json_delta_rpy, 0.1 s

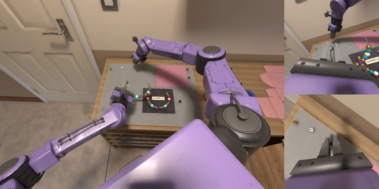R 686 -355 871, 46 7 -88, 18 -98 2, 14. L 492 -190 967, 74 -65 -15, -65 -64 -41, 13. Base. Head -32 58. Camera 109 -38 1505, 44 -28 -85, -54 -84 0

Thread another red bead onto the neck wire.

{"right": {"position": {"x": -19.5, "y": 7.2, "z": 11.6}, "rotation": {"roll": -1.6, "pitch": 2.5, "yaw": -0.3}, "grip": 0.00}, "left": {"grip": 0.00}}
